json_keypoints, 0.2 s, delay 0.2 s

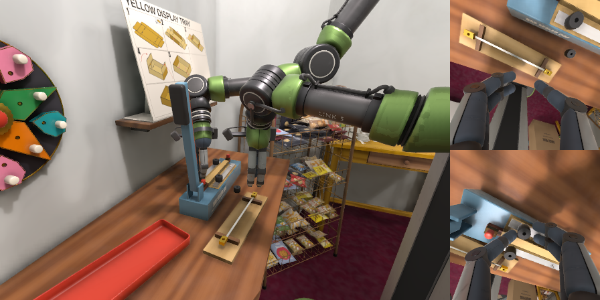R 543 16 86, 3 -5 -100, 57 -82 6, 26, tips 0 -22 145, 12 21 146, -12 21 147. L 370 59 118, 0 0 -100, 26 -97 0, 30, tips 0 24 145, 12 -23 146, -12 -23 146. Base. Camera 272 569 382, 31 -88 -35, -94 -34 2
{"right": {"points": [539.0, 22.3, 205.6, 529.9, 34.5, 84.4, 555.8, -3.0, 87.3], "thumb": [0.0, -21.9, 145.3], "index": [11.5, 20.7, 146.3], "middle": [-11.5, 21.0, 146.5]}, "left": {"points": [370.6, 58.4, 237.7, 377.0, 34.4, 117.7, 364.0, 82.6, 117.7], "thumb": [0.0, 24.0, 144.8], "index": [11.5, -23.1, 146.5], "middle": [-11.5, -23.0, 146.2]}, "base": [0.0, 0.0, 0.000]}

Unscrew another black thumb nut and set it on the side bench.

{"right": {"points": [545.5, 21.6, 206.0, 551.6, 36.9, 85.0, 533.8, -5.1, 87.4], "thumb": [0.0, -22.0, 145.2], "index": [11.5, 20.4, 146.3], "middle": [-11.5, 21.1, 146.5]}, "left": {"points": [370.6, 58.4, 237.7, 377.0, 34.6, 117.7, 364.1, 82.5, 117.8], "thumb": [0.0, 24.0, 144.7], "index": [11.5, -23.2, 146.4], "middle": [-11.5, -23.1, 146.1]}, "base": [0.1, 0.0, 0.000]}
